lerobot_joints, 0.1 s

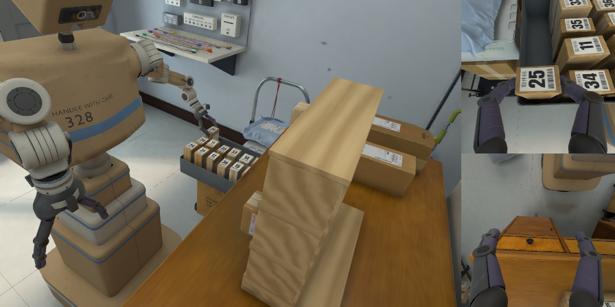R joints 125 42 -106 120 -84 22 76, 349 -278 406, 0 0 -100, 0 100 0, 126, tips 0 -74 146, 0 74 147. L joints -44 41 53 48 -61 26 94, 98 665 124, 70 -1 -72, -2 -100 -1, 63, tips 0 40 146, 0 -40 146. Torso joints 360. Base. Camera 786 -456 915, -36 73 -58, 86 50 8
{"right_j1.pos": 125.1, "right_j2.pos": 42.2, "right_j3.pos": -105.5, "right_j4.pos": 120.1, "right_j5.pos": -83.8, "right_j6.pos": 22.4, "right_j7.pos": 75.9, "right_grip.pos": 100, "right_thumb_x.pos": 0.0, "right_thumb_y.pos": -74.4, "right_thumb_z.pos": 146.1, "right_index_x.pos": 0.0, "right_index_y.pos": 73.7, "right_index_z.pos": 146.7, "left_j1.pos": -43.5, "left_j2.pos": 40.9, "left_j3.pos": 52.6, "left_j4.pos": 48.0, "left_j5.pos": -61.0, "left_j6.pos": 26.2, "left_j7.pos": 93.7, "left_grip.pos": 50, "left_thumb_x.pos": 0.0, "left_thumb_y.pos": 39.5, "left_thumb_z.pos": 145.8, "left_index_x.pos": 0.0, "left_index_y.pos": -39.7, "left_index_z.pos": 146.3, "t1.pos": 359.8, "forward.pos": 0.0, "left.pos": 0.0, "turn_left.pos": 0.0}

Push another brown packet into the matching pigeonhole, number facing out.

{"right_j1.pos": 125.1, "right_j2.pos": 42.3, "right_j3.pos": -105.5, "right_j4.pos": 120.1, "right_j5.pos": -83.7, "right_j6.pos": 22.4, "right_j7.pos": 75.9, "right_grip.pos": 100, "right_thumb_x.pos": 0.0, "right_thumb_y.pos": -74.4, "right_thumb_z.pos": 146.1, "right_index_x.pos": 0.0, "right_index_y.pos": 73.6, "right_index_z.pos": 146.7, "left_j1.pos": -50.1, "left_j2.pos": 36.8, "left_j3.pos": 64.7, "left_j4.pos": 62.8, "left_j5.pos": -66.1, "left_j6.pos": 19.9, "left_j7.pos": 100.9, "left_grip.pos": 38, "left_thumb_x.pos": 0.0, "left_thumb_y.pos": 5.5, "left_thumb_z.pos": 135.8, "left_index_x.pos": 0.0, "left_index_y.pos": 8.3, "left_index_z.pos": 128.4, "t1.pos": 359.9, "forward.pos": 0.0, "left.pos": 0.0, "turn_left.pos": 0.0}
